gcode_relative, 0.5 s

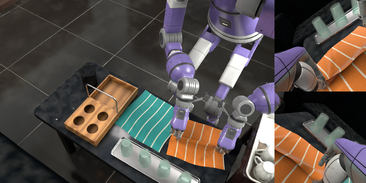R 402 56 481, 0 0 -100, 95 32 0, 23, tips 15 20 124, 16 73 126, 6 44 74, -10 40 66. L 357 229 467, 0 0 -100, -98 -18 0, 0, tips 14 -38 125, 17 -50 125, 6 -45 63, -10 -43 56. Base. Camera 958 252 1485, -49 -38 -79, -61 79 0

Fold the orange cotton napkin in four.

T1 G91 G1 X0.6 Y-0.4 Z-14.7 A0.0 B0.0 C0.0 S20.7
T1 M100 (thumb) -0.2 1.4 0.0
T1 M100 (index) 0.1 -0.4 -1.0
